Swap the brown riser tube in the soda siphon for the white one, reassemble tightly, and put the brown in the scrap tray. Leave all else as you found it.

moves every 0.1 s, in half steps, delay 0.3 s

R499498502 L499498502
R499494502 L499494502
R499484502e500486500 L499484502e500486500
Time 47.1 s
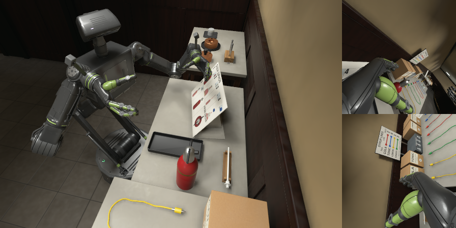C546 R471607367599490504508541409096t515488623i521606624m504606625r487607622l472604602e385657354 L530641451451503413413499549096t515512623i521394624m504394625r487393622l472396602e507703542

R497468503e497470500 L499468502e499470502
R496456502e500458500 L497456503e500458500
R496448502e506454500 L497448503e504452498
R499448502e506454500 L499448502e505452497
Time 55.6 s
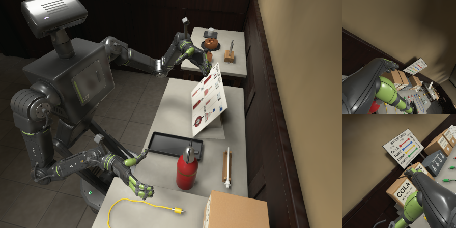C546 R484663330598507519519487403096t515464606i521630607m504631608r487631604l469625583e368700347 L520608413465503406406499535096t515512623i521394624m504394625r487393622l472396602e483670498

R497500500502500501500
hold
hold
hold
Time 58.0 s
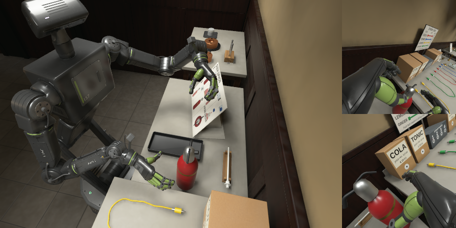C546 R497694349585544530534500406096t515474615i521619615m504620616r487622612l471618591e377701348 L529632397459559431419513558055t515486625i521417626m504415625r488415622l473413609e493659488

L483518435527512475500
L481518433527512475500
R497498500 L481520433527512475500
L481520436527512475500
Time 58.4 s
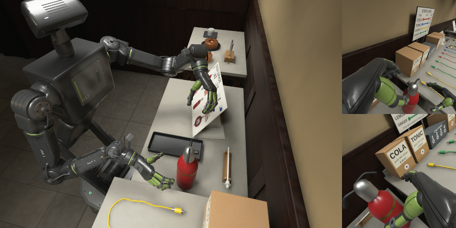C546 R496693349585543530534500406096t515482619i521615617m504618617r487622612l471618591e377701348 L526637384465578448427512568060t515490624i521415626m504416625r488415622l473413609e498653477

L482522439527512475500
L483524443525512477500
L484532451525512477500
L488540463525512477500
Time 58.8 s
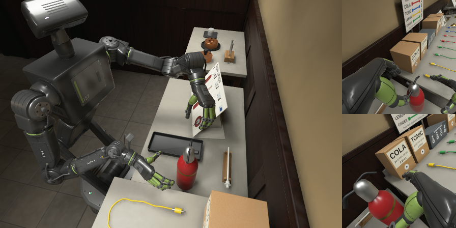C546 R496693349585543530534500406096t515473614i521621615m504621616r487622612l471618591e377701348 L523642370476592469436510577060t515491624i521415626m504416625r488415622l473413609e500646463

L490546478523512477500
L494544489520510480500
L495526496513506488500
L497508500
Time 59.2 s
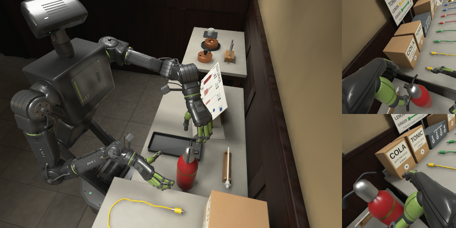C546 R496693349585543530534500406096t515473614i521621615m504621616r487622612l471618591e377701348 L521650360491599490445504583060t515491624i521415626m504416625r488415622l473413609e499640451

hold
hold
hold
hold
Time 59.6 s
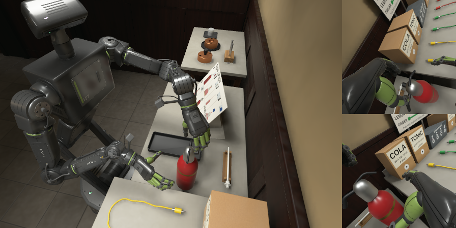C546 R496693349585543530534500406096t515473614i521621615m504621616r487622612l471618591e377701348 L521657358500600500449500586060t515491624i521415626m504416625r488415622l473413609e498640448

R500498503 L497496503
L496496505
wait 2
R499498502
hold
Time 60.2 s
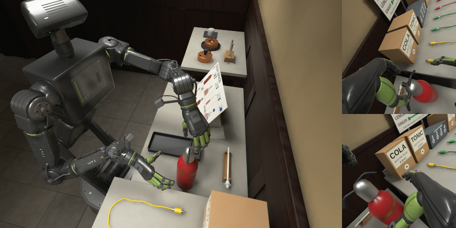C546 R496693349585543530534500406096t515473614i521621615m504621616r487622612l471618591e377701348 L521656359500600500449500586060t515491624i521415626m504416625r488415622l473413609e498640448

R508510507
R524528515502500501500 L497500500
R540542521 L497502500
R553546528e541504526 L497504503
R560542531e553498506 L497504503
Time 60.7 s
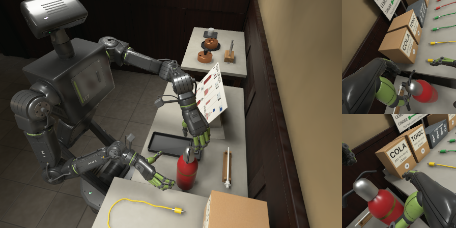C546 R498695350585543531534500406096t515473614i521621615m504621616r487622612l471618591e378701349 L520656359500600500449500586060t515491624i521415626m504416625r488415622l473413609e498641448

R564536530e563492491 L499504502
R561532524499498502500e563488486 L497506500
R551524521e554486486 L494504500
R534516516t500504503i500493504m500495503r500494504l501497503e539488492 L494504500
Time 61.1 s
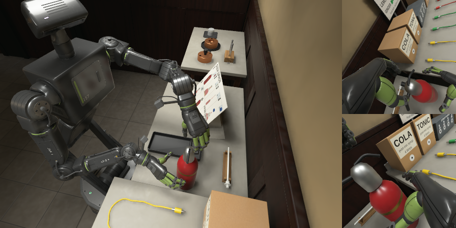C546 R510705356585544531534500406096t515473614i521621615m504621616r487622612l471618591e386702353 L520658359500600500449500586060t515491624i521415626m504416625r488415622l473413609e498641448

R515506508t500505503e521494497 L496502502
R503500503i500494504m500495503r500494504l500496504e508498499 L496502502
Ri500496503m500496503r500495503l500495504e504498501 L496502502
Rt500501501i500496503m500497503r500495503l500495504 L497502500
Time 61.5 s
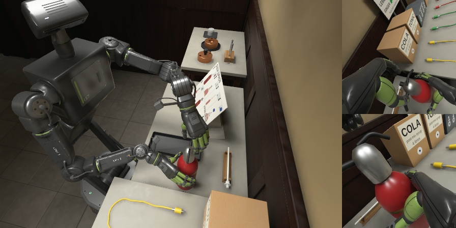C546 R520710359584544531534500406096t515475615i521618617m504619617r487619614l472617592e397700351 L520659358500600500449500586060t515491624i521415626m504416625r488415622l473413609e498642448

Rt500501501i500499501m500496503r500495503l500495504 L499502502
Rt500502502m500496503r500495503l500495504 L499502502
Rt500504502i500501499m500495503r500495503
Rm500495503r500495502l500493505
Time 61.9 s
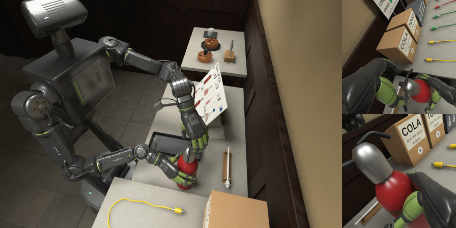C546 R520710359584544531534500406096t515479618i521613621m504614621r488612618l472611597e398699351 L520660358500600500449500586060t515491624i521415626m504416625r488415622l473413609e498643449

Rt500506503m500494502r500495501
Rm500494501r500495500
Rt500504502m500495500r500495500
Rt500504502m500494500r500495500
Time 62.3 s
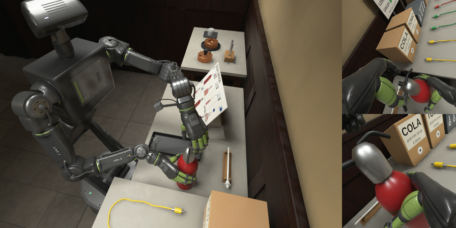C546 R520710359584544531534500406096t515482620i521614620m504608624r488606622l472604602e398699351 L520661359500600500449500586060t515491624i521415626m504416625r488415622l473413609e498643449

Rt500504502m500494500r500501500
Rm500494500r500501500l500503498
Rt500504501m500499500
Rt500512503i500493503m500495501r500498501 L497510503t500497500i500501500m500501500r500501500l500501500
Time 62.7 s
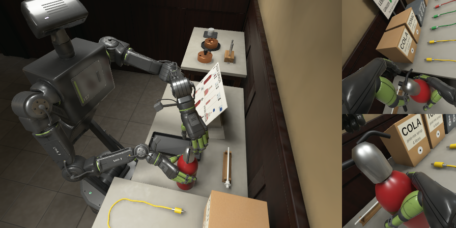C546 R520711359584544531534500406096t515487623i521614620m504602625r488602621l472602604e398699351 L520661358500600500449500586060t515491624i521415626m504416625r488415622l473413609e498643449

Rt500526504i500486505m500491501r500496501l500502499 L497532503t501492500i500503500m500502500
Rt501537502i500480505m500486500r500494501 L497552503t500498500i500501500m500501500
Ri500485504m500485500r500494501 L497562503t500501500
Rt501534501i500485504m500481499r500493501l501498501 L499562502t500504500
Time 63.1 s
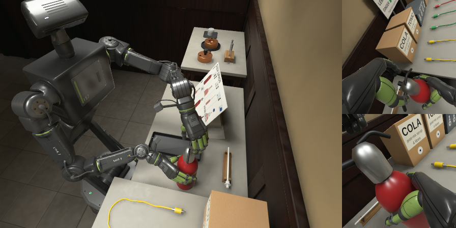C546 R520710359584544531534500406096t515493625i521611621m504601625r488603622l472605602e398699351 L520662359500600500449500586058t515490624i521416626m504416625r488415622l473413609e498643449

Ri500488504m500480499r500492501l500497502 L499552502498500499500
Rl500498501 L497536503t500489500i500512500m500512500l500512500
R499498502502500501500 L496516502
Rm500482499l500498501 Lt500489500i500512500m500512500l500511500
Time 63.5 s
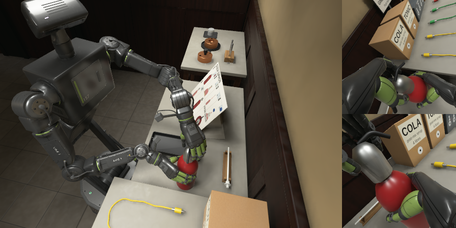C546 R520710359584544531534500406089t515498625i521605623m504600625r488603622l472605602e398699351 L520676359500600500449500586057t515489624i521417626m504417625r487415622l473414609e496651451

Rl500497502 Lt500499499i500502499m500501499
L497500503t501485497i500508498m500504498r500502500l500501500
Rr500492501l500497501 Lt502471492i499515496m500507497r500504500
L497500503t503465488i499520495m500511497r500505500
Ri500488503l500501500 L497498503500488500500t503466489r500505499
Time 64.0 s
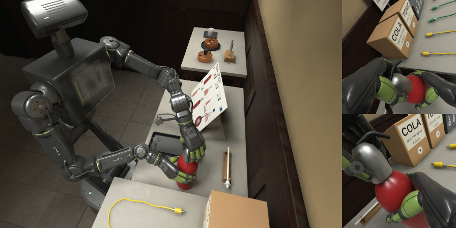C546 R520710359584544531534500406090t515497625i521605623m504600625r487602622l472600605e398699351 L520679358501600499449501586043t515483625i521424626m504424626r488416622l472427609e495653452

L499498502500464500500t503466489i499522495m501513497r500505499l500502500
L499498502500446500500m501514497r500505499e496496478
Ri500490503m500482499l500505497 L499498502500436500500t507466489r500504500
Rl500501500 L500498503500430500500t512466489m500515496r500504500
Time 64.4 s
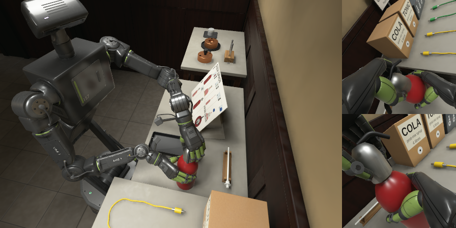C546 R520710359584544531534500406089t515497625i521605623m504599625r487602622l472597606e398699351 L520679359500600500446501584041t514479624i521424625m503423625r488421621l472427609e495654452

Rr500492501l500504498 L500498503502426501500t517466489m500516496
L500498503502442501500t510482497i498510498m500508498r500502500
L497498503501470498500t498500500i499500500m500500501r500499500
Rt502534501m499482499r500492501l500499501 Lt493502499i500499500m500497500r500495500l500498500
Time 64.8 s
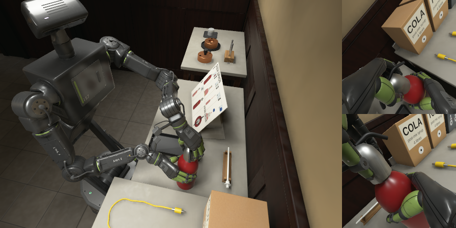C546 R520710360584544532536500407089t514497625i521604623m505599625r487601622l472602604e398699351 L520679358500600499416501554040t505479623i523426625m505422626r487424621l472428609e493654446

Lt493504499i500498500m500495500r500493500l500495500
Lt499507499i500497499m500495499l500491500
Ri500491502r501491501l500501499 Lt505505501i499498500m500497500r500499500l500492500
L488494495498502496500t507512501i498488500m500489500r500491501l500486499
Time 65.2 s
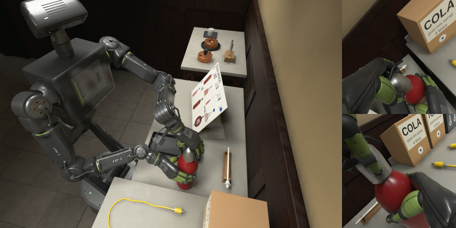C546 R520710359584544531535500406089t515497625i521604623m505599625r487601622l472603603e398699351 L520679358501600500404501529044t508481624i522423626m504420626r487424621l472428609e491653440

L475486483495502485500t506521501i498474499m500479500r500479501l500482496
Rl500503498 L478480462493502475500t504520500i499480499m500483499l500484496
L500478439491502471500i500490499m500492499r500487499e489478461
L526476430490502472500t502504499e496454459
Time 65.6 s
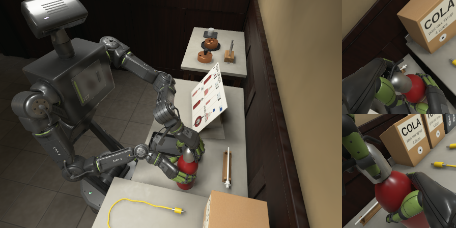C546 R520710359584544531534500406089t515497625i520604623m505599626r487601622l472602603e398699351 L519679358502600499404502529057t510488624i522417626m504415626r487419621l472417609e491653440

L548476441490502472500l500498499e502446470
L559476466490502472500t501500500i500501500l500498499e509450489
L562478496490502472500e515470513
L564482518492502479500e519488530
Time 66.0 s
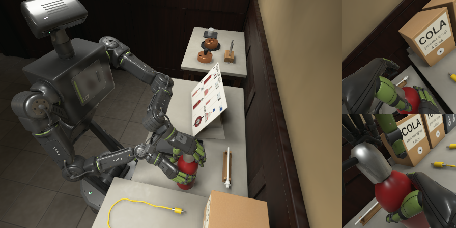C546 R520710359584544531534500406089t515497625i520603623m505599626r488601622l472605601e398699351 L520675347521598494407522530094t514508624i521398625m504399625r487398621l472401605e489649433

L559490530495504490500e519498536
Rt500533501i501493502m499481499r501490502 L550494541498504496500e521500542
L539496553498504499500
L521498561500504500500
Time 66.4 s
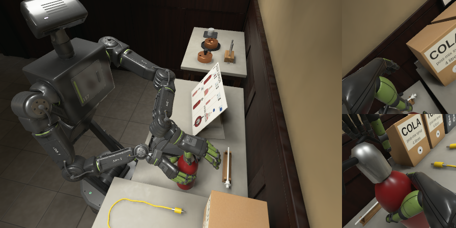C546 R520710359584544531534500406089t516497625i520603623m505599626r488601621l472605601e398699351 L534671343539591487413541529094t515508624i521399625m504399625r487398621l472399604e492642434

L502498568500504500500t497499500
L483498565500504500500
L466500558
L449500543502504501500t497501500e509504542
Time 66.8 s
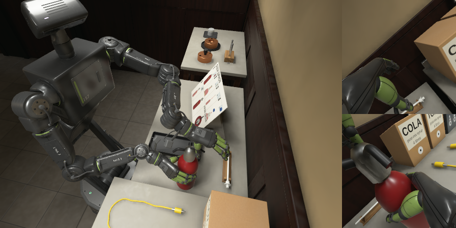C546 R520710359584544531535500406089t515497625i521603623m505599626r488601622l472605601e398699351 L542670353540590485415543531094t517508624i521399625m504399625r487398621l472399604e497642445

L438498525502504501500e505500525
L434496506500504500500e499506502
L434496487500504500500t501503499e496504483
L440498469502504501500
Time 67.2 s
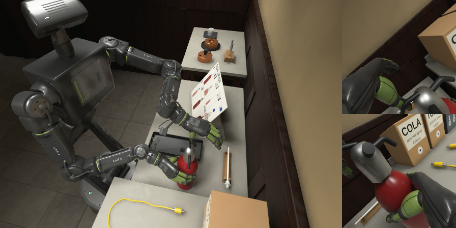C546 R520710359584544531535500406089t515497625i521604623m505600626r488601622l472605601e397699351 L536670365540590484416543533091t514505625i521399625m504399625r487398621l472399604e500644457

L451496452502504501500t502503499
Rt501532501i500494502m498480499 L469498441t503502499
L487498436500502500500t503502500
L507496437498504499500t504501500
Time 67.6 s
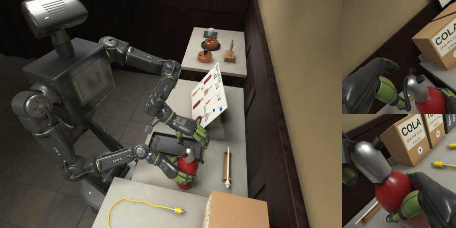C546 R520710359584544531534500406089t515497625i521604623m505600626r488601622l472605601e398699351 L523670363539590483417543536093t512507624i521399625m504399625r487398621l472399604e499645455

L525496444498504499500e487486460
L541496456498504499500t503498501
L552496468
L560498486500502500500t502497501
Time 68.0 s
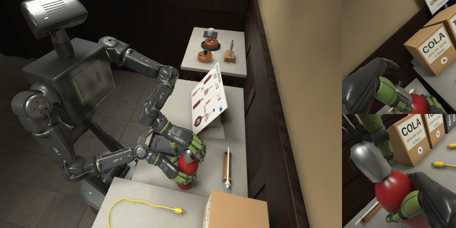C546 R520710359584544531535500406089t515498625i520605623m504600626r487601622l472605601e398699351 L520670349538591483418542538096t514510623i521399625m504399625r487398621l472399604e495645443

L564498506498504499500t501496501
L560496526498504499500t500496501
L550496543t498497501
L534496556500504500500e522496557
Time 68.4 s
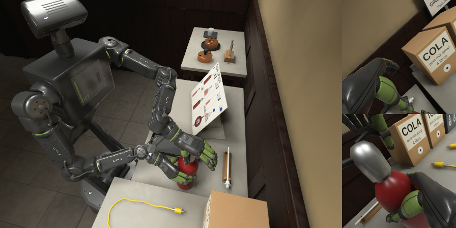C546 R520710359584544531535500406089t515498625i520605623m504600626r487601622l472605601e398699351 L530670342538591482418542540096t517510624i521399625m504399625r487398621l472399604e494642438

L516498564t496498500e523496568
L497496567500504500500t496499500
L479498564499504502500t495500499
L461498554499504502500t496502499
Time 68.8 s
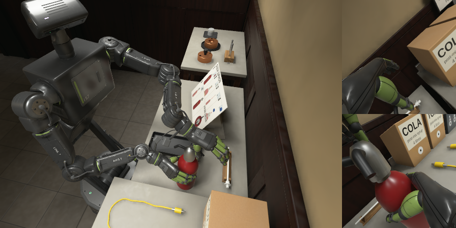C546 R520710359584544531535500406089t515498625i520605623m504600626r487601622l472605601e398699351 L541669349538591481420542542092t518507625i521399625m504399625r487398621l472399604e497642446

L446500541500504500500t497503499
L436498521500504500500t499504499
L432498502500504500500t500504499
L436498482502504501500t501504499e497500476
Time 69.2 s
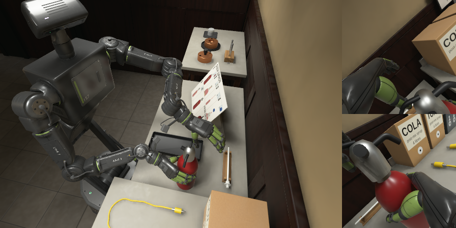C546 R520710359584544531535500406089t515498625i520605623m504600626r487601622l472605601e397700351 L538669362537590479421543543089t514503625i521399625m504399625r487398621l472399604e500643460

L441498464502504501500t502504499e494496458
Rt500532501i502494502r501489502 L454496449500504500500e491498447
L472496441t503502499e489492443
L491498437500502500500t503501500e489482443
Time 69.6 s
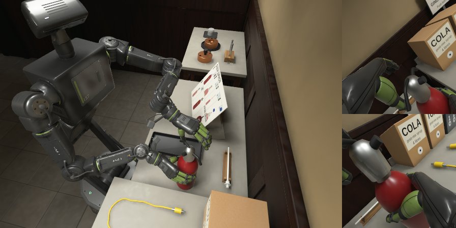C546 R520710359584544531535500406089t515498625i520605623m504600626r487601622l472605601e397700351 L525669363537590478422543546092t512507624i521399625m504399625r487398621l472399604e500645461

L510496437500504500500t504500500
L527496444500504500500
L541496456498504499500t503498501
L546496471t502497501
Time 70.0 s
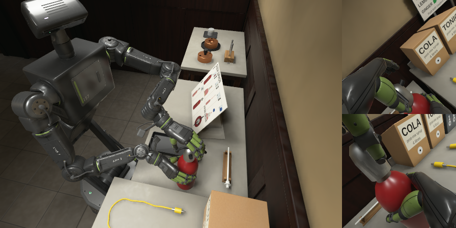C546 R520710359584544531534500406089t515498625i521605623m504600626r487601622l472605601e398699351 L518669351536591478423542548096t513510623i521399625m504399625r487398621l472399604e498643449

Rt499531501 L542496486498502499500t501495501
L530482497503502503500t499495501i500513500m500513500r500513500l500510504
L516454500508502512500e504456490
L499438510514500520500i500512500m500512500r500513500e502448489
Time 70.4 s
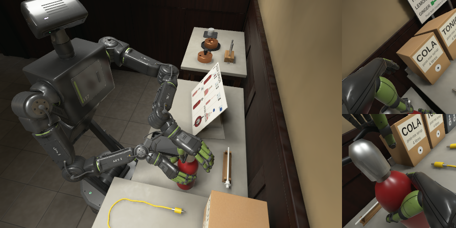C546 R520710359584544531535500406089t515498625i521605623m504600626r487601622l472605601e398699351 L526669341535591477424542550096t516510623i521399625m504399625r487398621l472399604e496641441

L486444528517500526500t499493501i500498500m500498500r500502500l500502501e504454495
L475468547520500528500t500479501i500505501m500501500r500503500l501503501e508468512
L466492569520500528500t501465499i500512500m500505500e515482532
L464504572519500527500t500494499i500504500m500505500r500504500l500504501e514498536
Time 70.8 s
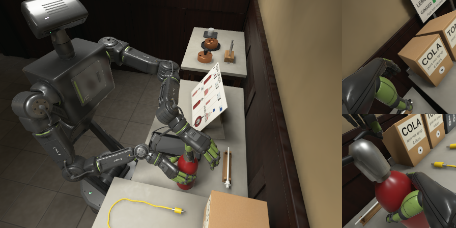C546 R520710359584544531534500406089t515498625i521605623m504600626r487601622l472605601e398699351 L530661341527595482422533553079t516506624i521411625m504411625r487411621l472409608e496634439

L470508562516500522500t499503499i500500499m500504500l500502500e511502530
L479506540511500515500i500496500
L489502519
hold
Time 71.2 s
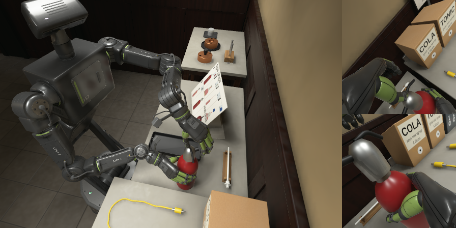C546 R520710359584544531534500406089t515498625i521605623m504600626r487602622l472605601e398700351 L523658353507600495418508556047t516479625i521419626m504415625r487414621l473412609e499630445

hold
hold
L500522500500504500500t500499500i500501500m500501500r500501500l500501500
L500546500500508500500
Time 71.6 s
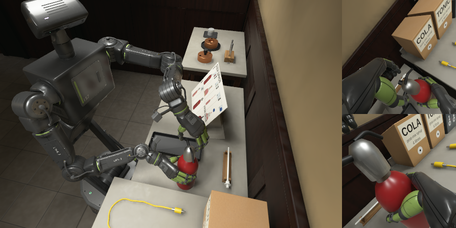C546 R520710359584544531534500406089t515498625i521605623m504600626r487601622l472605601e398700351 L520659359500600500418500557059t515490624i521415626m504416625r487415621l473413609e500630448

L500562500500508500500
L499562502
Rt499531501i500493502m499479500 L497556503
L496546502
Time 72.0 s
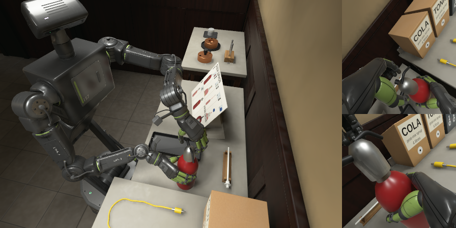C546 R520710359584544531534500406089t515498625i521605623m504600626r487601622l472605601e398700351 L520666358500600500420500560058t515490624i521416626m504416625r487416621l473414609e499633448

L499526502
hold
L499498502
Lt500494500i500505500m500506500r500506500l500507500
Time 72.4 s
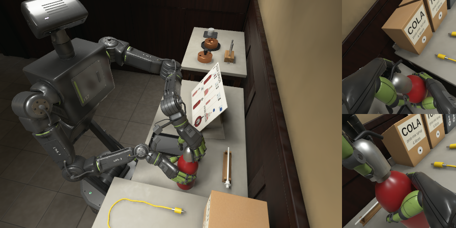C546 R520710359584544531534500406089t515498625i520604623m504600626r487601622l472605601e398700351 L520678358500600500420500560058t515490624i521416626m504416625r487416621l473414609e499640450

Lt500488500i500511500m500512500r500512500l500513500
Li500512500m500512500r500512500l500512500
Lt500489500i500512500m500505500r500511500l500506500
Lt501495499i500503499m500501499r500502500l500501500
Lt502480495i499510497m500504498
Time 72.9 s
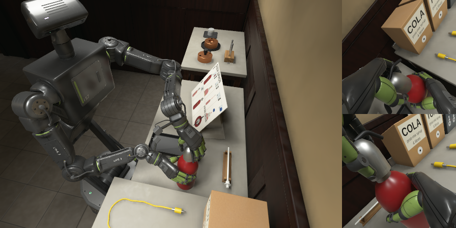C546 R520710359584544531534500406089t515498625i520604623m504599626r487601622l472605601e398700351 L520678358500600500420500560048t515485625i521421626m504421625r487421621l473421609e499641450

Lt503467490i499517496m500509497
Lt503465489i499520496m500511497
L499496502500498500500t503465489i499523495m501514497r500502500l500502500
L499494502500490500500r500503500
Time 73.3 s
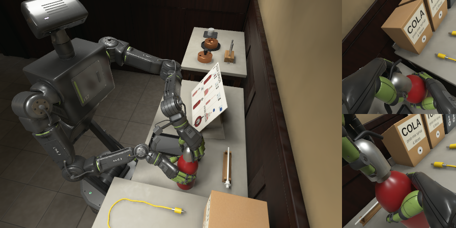C546 R520710359584544531534500406089t514498625i520604623m504600626r487601622l472605601e398700351 L520678358500600500420500560042t515481624i521423625m504423625r487428622l472427609e499641450

L499490502500482500500t503466488
L500484500500482500500t502473492i500519496m501512497l500501500
L499480502500484500500t501476493i500517496m501511497
Lr501503499
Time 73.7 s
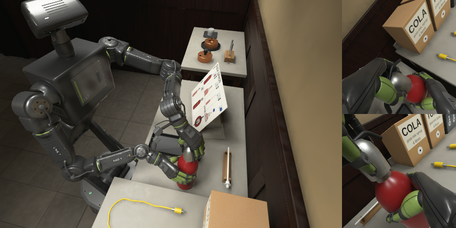C546 R520710359584544531534500406089t514498625i520604623m504600626r487601622l472605601e398700351 L520678359500600500417500556041t515480624i521423626m504423626r487430622l472428609e499641449

L497492500m500511497
Lt502471491i499517496m500511497r500503499e501490498
Lt503467490i498519496m500512497
Lt504463488i498521495m501513497r500502500
